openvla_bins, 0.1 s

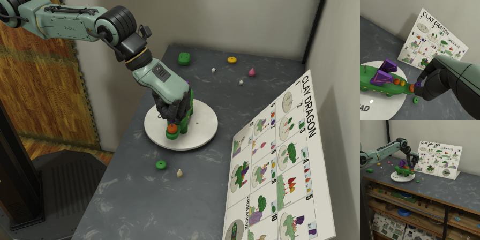R -21 -11 846, 0 72 69, 88 33 -34, 6, tips 19 39 148, 21 73 150, 8 54 76, -13 51 67. Base. Camera 715, -1 -72 -69

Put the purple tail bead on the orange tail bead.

128 131 132 128 128 128 0 128 128 128 128 128 128 128 128 128 128 128 128 128 128 128
